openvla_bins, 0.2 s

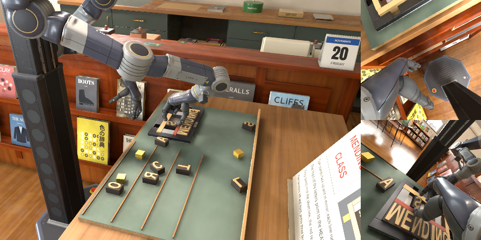R -27 2 1162, -23 81 53, -94 -32 8, 22, tips 15 22 124, 15 75 125, 7 44 74, -10 40 65, -21 39 59. L -249 -46 1352, -59 73 35, -80 -58 -12, 96, tips 15 12 123, 21 -106 124, 4 -106 125, -13 -107 122, -28 -104 102. Base. Camera 645, 3 -86 -51

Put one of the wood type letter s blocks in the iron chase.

127 126 126 133 135 121 74 128 127 127 128 128 128 128 128 128 128 128 129 128 128 128 128 128 128 128 128 128 255 128 128 128 128 128 128 128 128 128 128 128 128 128 128 128 128 128 128
